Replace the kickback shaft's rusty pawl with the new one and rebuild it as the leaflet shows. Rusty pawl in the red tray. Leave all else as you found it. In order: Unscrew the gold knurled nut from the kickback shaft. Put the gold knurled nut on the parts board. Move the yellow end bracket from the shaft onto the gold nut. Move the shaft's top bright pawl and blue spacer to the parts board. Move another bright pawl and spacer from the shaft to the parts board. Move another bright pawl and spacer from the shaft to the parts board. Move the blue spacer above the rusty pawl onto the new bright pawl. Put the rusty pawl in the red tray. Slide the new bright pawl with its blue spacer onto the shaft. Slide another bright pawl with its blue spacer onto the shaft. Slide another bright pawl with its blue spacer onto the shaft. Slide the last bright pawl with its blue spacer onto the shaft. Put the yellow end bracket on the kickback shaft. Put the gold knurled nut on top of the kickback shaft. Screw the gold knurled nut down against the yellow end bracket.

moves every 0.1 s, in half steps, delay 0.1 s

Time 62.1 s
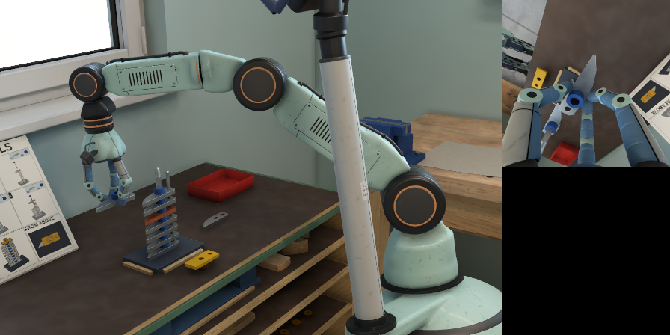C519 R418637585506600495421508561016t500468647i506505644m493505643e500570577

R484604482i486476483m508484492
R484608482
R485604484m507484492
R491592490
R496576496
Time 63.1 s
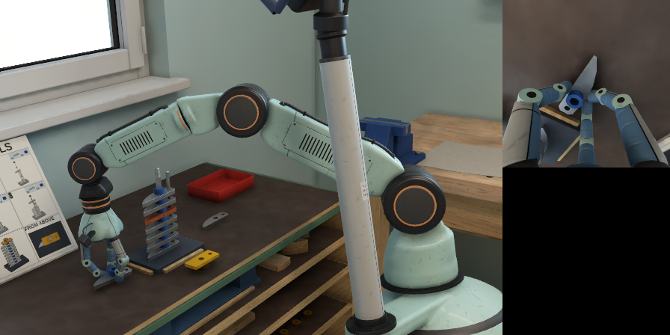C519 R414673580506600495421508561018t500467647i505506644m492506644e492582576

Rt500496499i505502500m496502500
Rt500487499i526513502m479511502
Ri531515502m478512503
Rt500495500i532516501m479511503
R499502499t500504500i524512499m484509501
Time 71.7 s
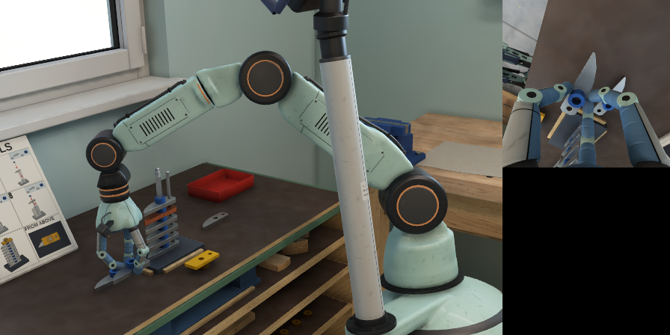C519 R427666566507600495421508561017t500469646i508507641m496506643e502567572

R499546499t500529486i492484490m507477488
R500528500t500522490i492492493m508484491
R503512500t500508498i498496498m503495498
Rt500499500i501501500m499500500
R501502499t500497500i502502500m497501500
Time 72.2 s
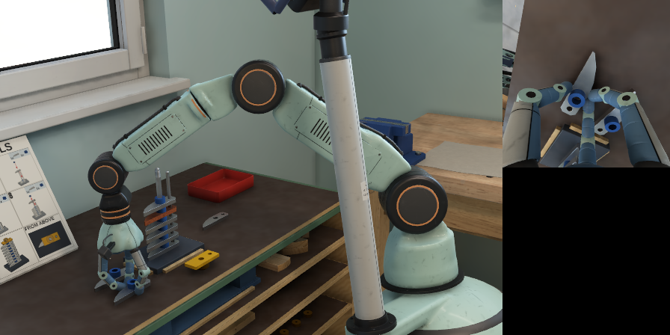C519 R427673566506600495421508561019t500467646i510507642m497507643e500569572

Rt500496500i504503501m494502501
Rt500488500i516509503m473512503
Rt500486500i518509504m467514503
Rt500491500i518509504m464515502
R500502500t500502500i516507503m471513501
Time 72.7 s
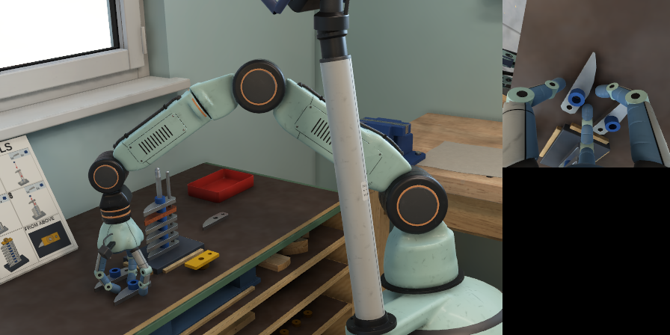C519 R427672566506600495421507561055t500454646i524515644m472517644e500569572

R500490500t500509500i514506503m478510500
R500470503i513506503m486506501
R500436506t500505500i505502501m503498502
R504410510i497499500m513494502
R507400517i495498499m515493501
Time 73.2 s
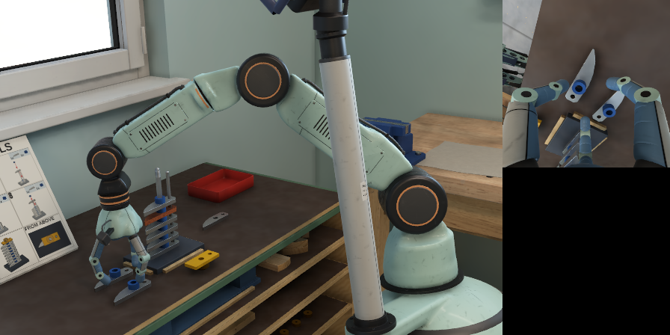C519 R427660567506600495421508561069t500463646i537520647m457523646e504564572

R507400523
R506396527m505498500
R507398526i499499500m503499500
R508398527
R510402529
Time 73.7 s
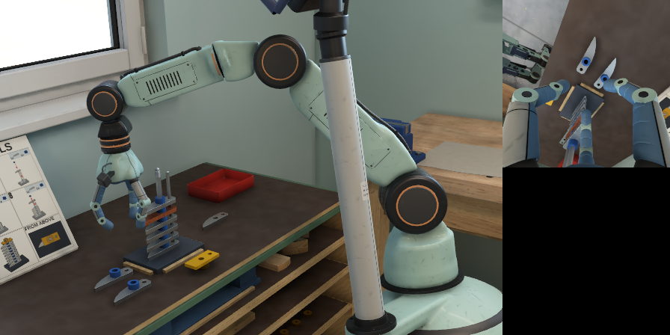C519 R429632574506600495421507561059t500463646i533519646m468518646e512557574

R511412539
R514424555
R520450573
R525472588
R526492595
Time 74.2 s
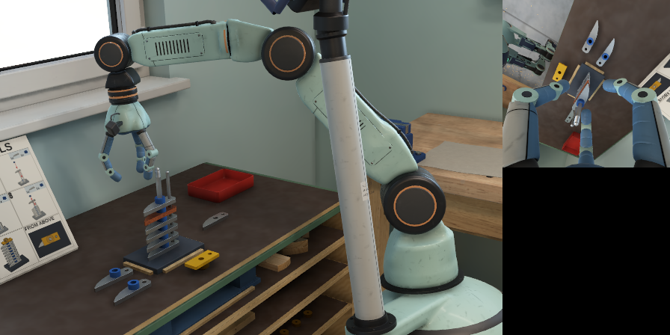C519 R434615591506600495421508561058t500463646i532518646m468518646e516555579

R526498595
R520500573
R513500547
R504500523
R501500507
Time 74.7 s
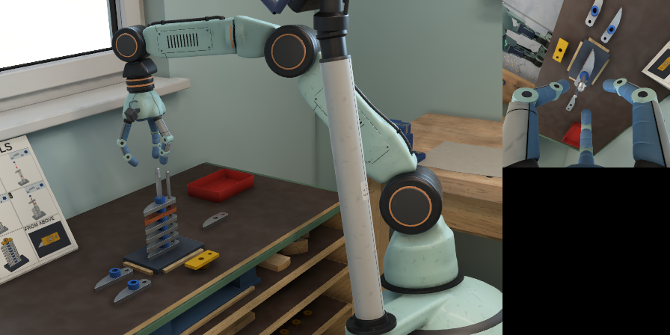C519 R438615607506600495421508561058t500463646i532518646m468518646e518555585

hold
hold
R500516500
R500534500
R500558500
R500576500
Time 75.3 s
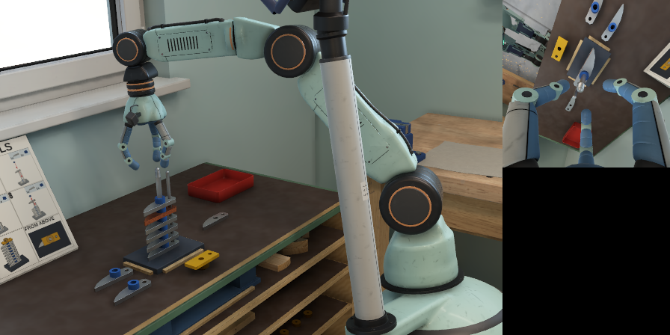C519 R438620608506600495421508561058t500463646i532518646m468518646e518555585

R500584500
R500584500
R500568500
R500548500
R500522500
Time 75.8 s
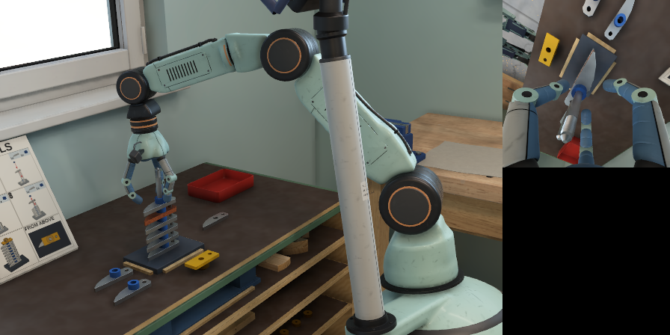C519 R438640608507600495421508561058t500463646i532518646m468518646e516557586

R500508500
hold
Rt500504500i496498500m504498500
hold
Rt500504500i496498500m504498500
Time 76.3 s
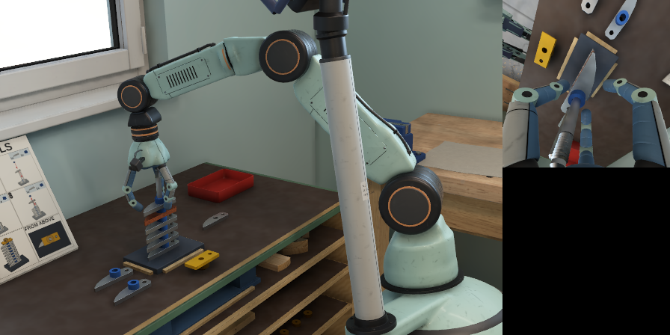C519 R438642608506600495421508561057t500464646i532518646m469518646e515558587

Rt500504500i496498500m504498500
Rt500504500i496498500m504498500
Rt500499500i496498500m504498500
Ri496498500m504498500
Ri496498500m504498500
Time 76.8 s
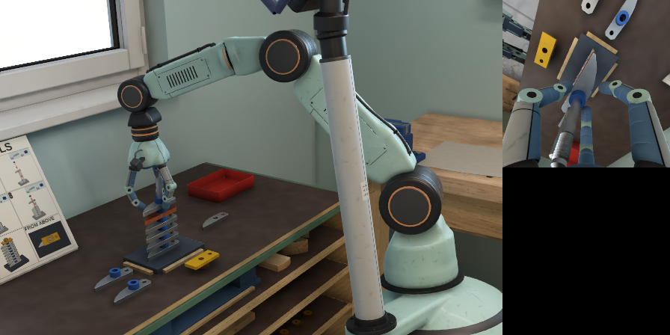C519 R439642608506600495421508561044t500467647i525514646m475514646e516558587

Ri496498500m504498500
Ri496498500m504498500
Ri496498500m504498500
Ri496498500m504498500
Ri496498500m504497500
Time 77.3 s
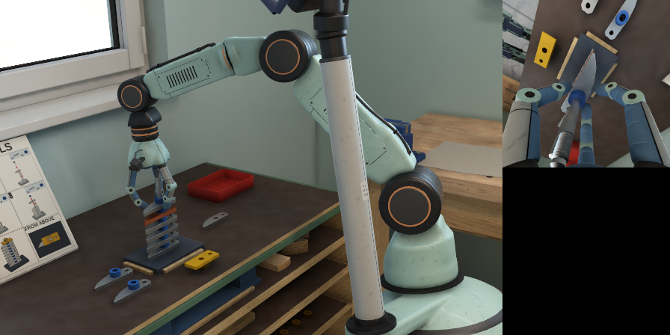C519 R438642608506600495421508561036t500466646i520512646m481511646e516558587

Ri496498500m504497500
Ri496497500m504497500
Ri496497500m504497500
Ri496497500m499500500
Ri496498500m499500500
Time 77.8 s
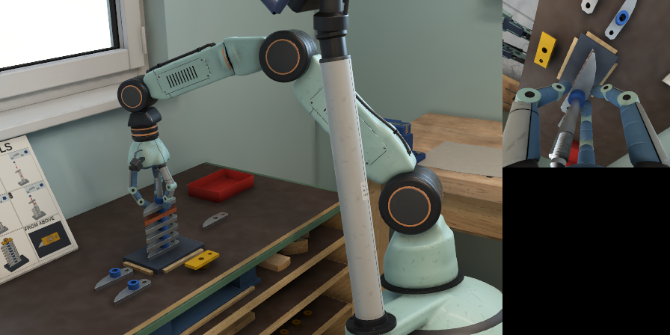C519 R438642608506600495421508561028t500466646i514508647m486509647e516558587

Ri496498500
Rt500504499i495497497m506496497
Rt500515496i483490489m518489490
Rt500520493i478487484m523486485
Rt500520493i481487486m518488488
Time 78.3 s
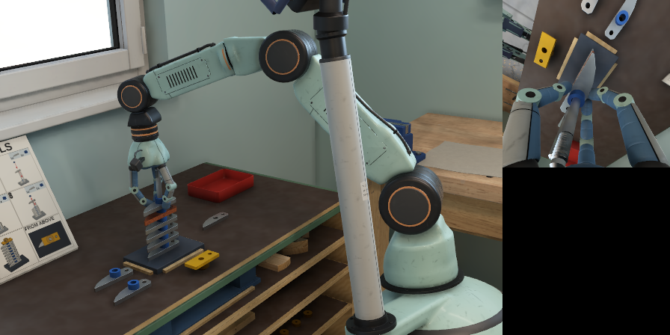C519 R438642608506600495421508561017t500468646i506506644m494507643e515558587

Rt500523491i482485485m514487489
Rt500525489i480483483m516485487
Rt500525489i479482482
Rt500527488i478481481m518484485
R501496499t500528487i478480479m519483483
R501480499m518483484
R501462499m518482484
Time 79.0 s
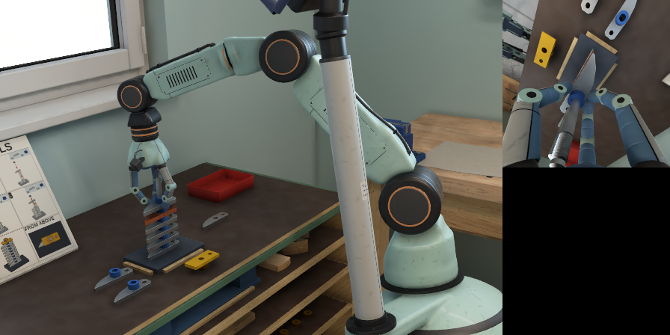C519 R438642608506600495421508561016t500469646i506506644m494506643e516557586

R500444500t500527487i479479479
R500430500
R501428499
R501424499m516482485
R503430500
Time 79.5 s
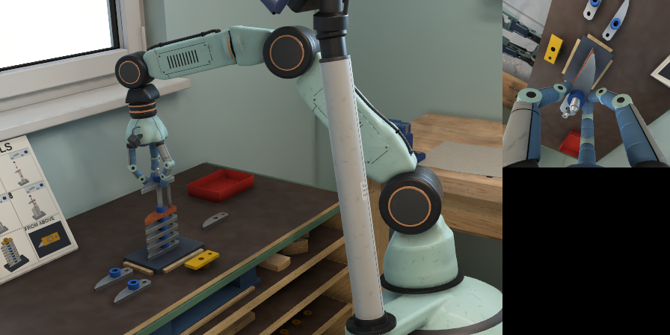C519 R438625608506600495421508561016t500469646i506506644m494506643e518555585

R505436503
R519458512i480479480
R534478523i481479481m516483486
R552494537
R565504546
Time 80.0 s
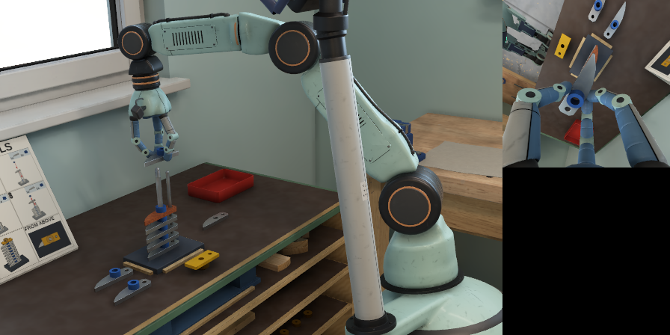C519 R444614611506600495421508561016t500468646i505505644m494505643e524551586

R559526542t500529487i482479481m515483487
R548546532
R539570529
R541588531
R542596529i483478481m514483487
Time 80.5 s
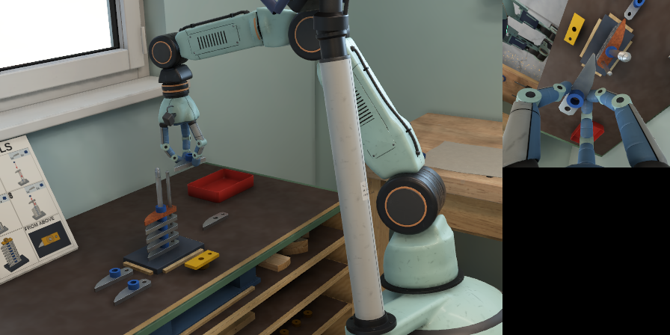C519 R458626621506600495421508561016t500468646i505505644m494505644e532547588

R541594528
R542594529t500529486i483478482m513483488
R542592529
R541594528
R537594526i484478482m512484489
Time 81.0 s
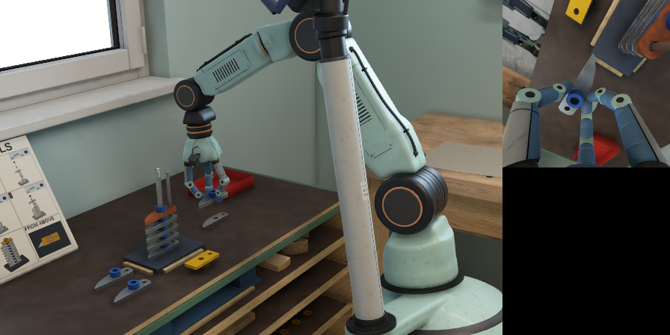C519 R468650628506600495421508561016t500467646i505504644m493505644e532549592

R523582517
R509570508
R503550500i485478483m511484490
R501530499t500523490i486485487m509488492
R501514499t500508498i496494497m503496498
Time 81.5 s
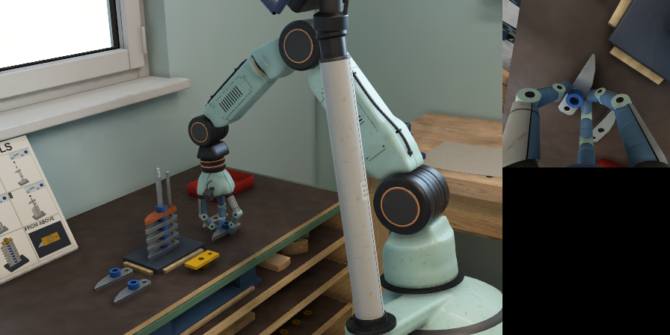C519 R474672632506600495421508561016t500467646i505504644m493504644e527555598

R501504499t500499500i501500500m499500500
Rt500497500i503502500m497502500
Rt500496499i505502500m496503500
Rt500488500i527514502m476514502
Rt500487500i532517502m471516502
